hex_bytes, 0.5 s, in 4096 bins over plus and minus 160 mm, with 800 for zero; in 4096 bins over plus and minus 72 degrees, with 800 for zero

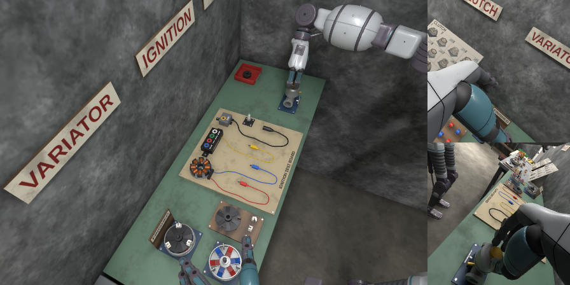R 293 789 873, -3 100 0, -40 -1 -92, 23, tips 22 35 153, 34 79 154, 9 78 154. L -33 606 138, -31 47 83, 94 3 34, 119, tips 21 13 152, 30 -130 154, 6 -130 154. Base. Camera 921, -5 81 58, 100 7 0

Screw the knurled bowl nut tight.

8067F77F98008007C5EF58078907D97F57C37EF7FF7C17E1800800800800800800000800800800800800800800800800800800800
